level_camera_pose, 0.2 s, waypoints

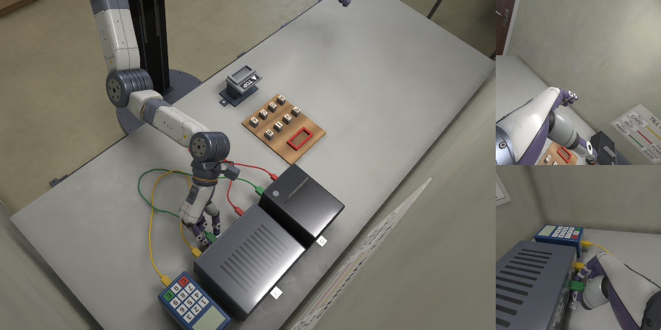R 31 928 328, 45 80 -40, -73 7 -68, 8, tips 9 31 124, 15 64 127, 7 45 63, -10 43 56, -22 42 51. L 267 601 836, 1 30 -95, -100 -5 -2, 96, tips 15 12 123, 21 -106 124, 4 -106 125, -13 -107 122, -28 -104 102. Camera 978, 11 86 50, 99 -13 0
R508732332545580460427507432008t500500500i500500500m500500500r500500500l500500500 L567650459501530405400495498096t500500500i500500500m500500500r500500500l500500500

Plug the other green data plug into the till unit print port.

R503721336545580459427507432038t504479501i500520498m500498511r500497507l501497505
